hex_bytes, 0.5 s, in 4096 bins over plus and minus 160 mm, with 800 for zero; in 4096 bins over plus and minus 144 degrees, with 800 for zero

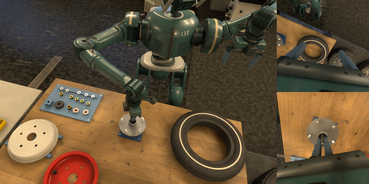R 10 774 502, 0 100 0, 23 0 -97, 11. L 460 532 637, 0 100 0, 100 0 -8, 110. Base. Camera 894, 4 76 65, 100 -5 0

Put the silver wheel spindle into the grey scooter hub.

80280487C800800800FF6800800800800800800000800800800
